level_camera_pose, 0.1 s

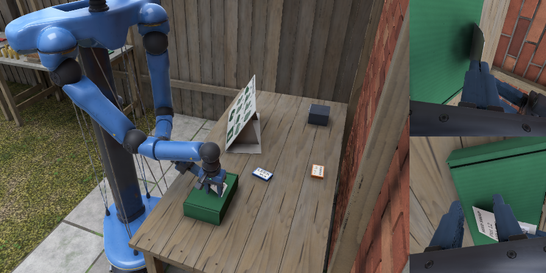R 1 914 933, 5 99 13, -93 0 37, 41. L -40 914 1029, 80 50 -34, 46 -87 -19, 0. Base. Camera 1057, -2 57 82, 100 4 0
R500729483505599513407500537041 L490728507580550466546413481000 B500500500

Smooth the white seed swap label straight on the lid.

L488732508580550466546413481002
